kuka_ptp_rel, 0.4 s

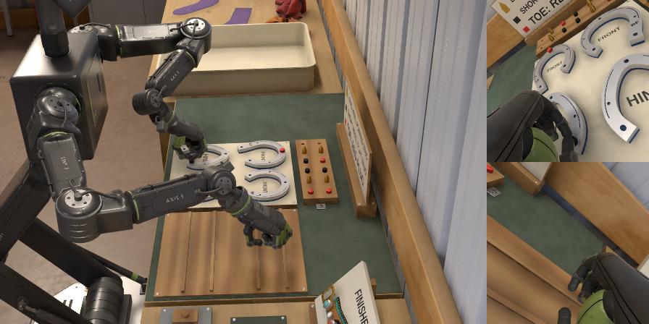R joints 61 71 -65 99 61 -56 32, 528 -392 48, 1 -1 -100, 100 0 1, 13, tips 18 27 106, 18 67 108, 6 44 74, -10 40 66, -21 39 59. L joints 90 14 -110 132 50 -102 135, 332 34 25, -1 0 -100, -97 -25 1, 0, tips 17 -39 107, 19 -52 108, 6 -43 74, -10 -40 66, -21 -39 60. Torso joints 381. Base. Camera 483 -1626 1076, 0 84 -54, 100 -2 -4

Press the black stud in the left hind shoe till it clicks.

R: PTP_REL {A1 0.03, A2 -0.14, A3 -0.01, A4 -0.19, A5 0.02, A6 -0.03, A7 -0.09}
R: GRIP(12.5)
L: PTP_REL {A1 -1.48, A2 0.16, A3 -1.86, A4 -0.98, A5 -2.49, A6 0.98, A7 -0.01}
L: SET_thumb({thumb_x 1.4, thumb_y -5.1, thumb_z -4.3})
L: SET_index({index_x 1.8, index_y 6.3, index_z -4.6})
L: SET_middle({middle_x 0.1, middle_y 0.9, middle_z -3.5})
L: SET_ring({ring_x 0.0, ring_y 0.0, ring_z -3.0})
L: SET_little({little_x 0.3, little_y -1.0, little_z -1.6})
